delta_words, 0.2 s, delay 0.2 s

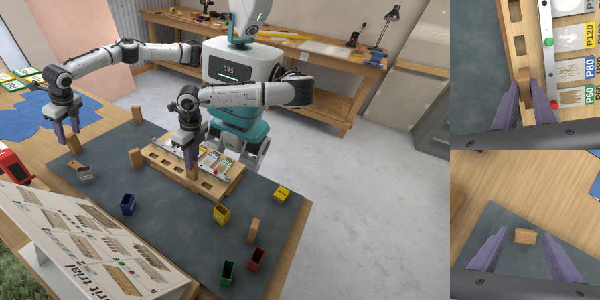R -576 565 682, -25 97 5, 19 0 98, 64. L -75 552 551, 0 100 0, 53 -1 85, 21. Base. Camera 1512, 5 65 76, 100 -8 0

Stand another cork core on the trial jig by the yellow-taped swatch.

R down 8 near 1 tipaway 0 close 40 L down 11 close 21 B500500500
